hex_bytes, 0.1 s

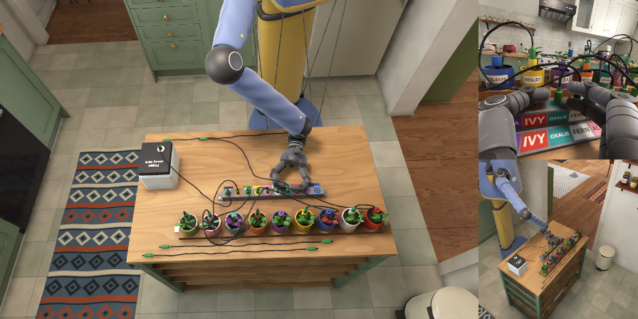R 140 1127 514, -24 3 -97, -97 -4 24, 24, tips 0 -24 159, 15 22 160, -15 24 160. Base. Camera 2071, -4 87 50, 100 4 0

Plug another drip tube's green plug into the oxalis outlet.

8107FB7858397BC801D6E800800800800800800800800800800800800
